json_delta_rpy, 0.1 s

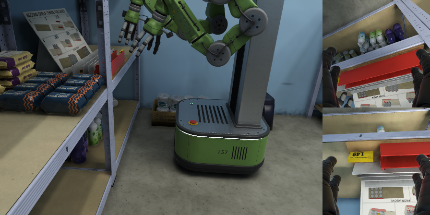R 514 -108 604, 29 0 -96, 0 100 0, 126, tips 18 -74 147, 18 74 147, -18 74 147, -18 -74 147. L 388 123 591, 41 -9 -91, 40 91 9, 126, tips 18 74 147, 18 -74 147, -18 -74 147, -18 74 147. Base. Camera 229 1294 817, 6 -92 -39, -100 -7 3

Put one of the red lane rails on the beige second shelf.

{"right": {"position": {"x": 6.7, "y": 26.7, "z": -2.6}, "rotation": {"roll": 0.1, "pitch": 2.6, "yaw": 0.3}}}
